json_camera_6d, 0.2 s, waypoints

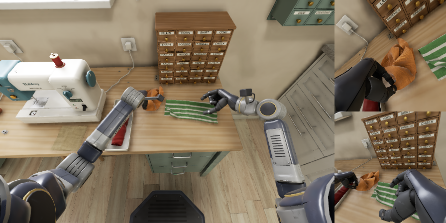R 160 -28 629, -76 36 54, 1 -82 57, 39, tips 15 9 124, 15 84 126, 6 44 75, -10 40 66, -21 39 60. L -117 -27 780, 0 56 83, 5 83 -56, 0, tips 16 -39 123, 17 -54 124, 6 -45 63, -10 -43 56, -22 -42 51. Base. Head 0 55. Camera 904, 0 -57 -82
{"right": {"position": [0.160, -0.028, 0.629], "rotation": [-0.648, -0.435, -0.625, 0.006, -0.824, 0.567], "gripper": 0.039, "thumb": [0.015, 0.009, 0.124], "index": [0.015, 0.084, 0.126], "middle": [0.006, 0.044, 0.075], "ring": [-0.010, 0.040, 0.066], "little": [-0.021, 0.039, 0.060]}, "left": {"position": [-0.117, -0.027, 0.780], "rotation": [0.999, -0.045, 0.027, 0.052, 0.829, -0.558], "gripper": 0.000, "thumb": [0.016, -0.039, 0.123], "index": [0.017, -0.054, 0.124], "middle": [0.006, -0.045, 0.063], "ring": [-0.010, -0.043, 0.056], "little": [-0.022, -0.042, 0.051]}, "base": [0.000, 0.000, 0.000], "head": [0.001, 0.961]}

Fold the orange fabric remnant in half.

{"right": {"position": [0.160, -0.028, 0.629], "rotation": [-0.648, -0.435, -0.625, 0.006, -0.824, 0.567], "gripper": 0.039, "thumb": [0.014, 0.010, 0.124], "index": [0.015, 0.084, 0.126], "middle": [0.006, 0.044, 0.075], "ring": [-0.010, 0.040, 0.066], "little": [-0.021, 0.039, 0.060]}, "left": {"position": [-0.111, -0.059, 0.730], "rotation": [1.000, -0.020, 0.016, 0.025, 0.890, -0.455], "gripper": 0.000, "thumb": [0.016, -0.051, 0.119], "index": [0.019, -0.042, 0.119], "middle": [0.006, -0.045, 0.063], "ring": [-0.011, -0.042, 0.056], "little": [-0.022, -0.042, 0.051]}, "base": [0.000, 0.000, 0.000], "head": [0.001, 0.961]}
